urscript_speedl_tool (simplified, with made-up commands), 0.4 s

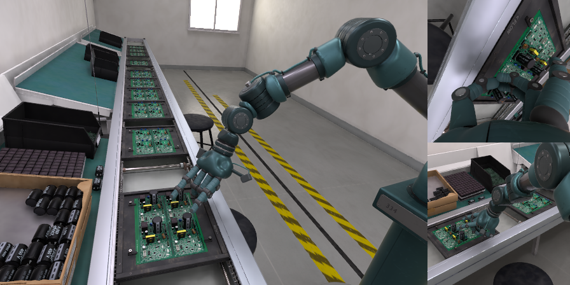R 5 474 573, -32 89 -31, -51 -44 -74, 0, tips 0 -9 128, 35 91 138, 12 4 130, -12 5 131, -35 91 138. Camera 562, 4 45 89, 100 -9 0

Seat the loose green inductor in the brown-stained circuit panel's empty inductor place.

speedl(in_tool([-0.033, 0.027, 0.057, 0.44, 0.34, 0.01]), a=5)
rq_move(255)
set_thumb([0.000, 0.000, 0.000])
set_index([0.000, 0.000, 0.000])
set_middle([0.000, 0.000, 0.000])
set_ring([0.000, 0.000, 0.000])
set_little([0.000, 0.000, 0.000])
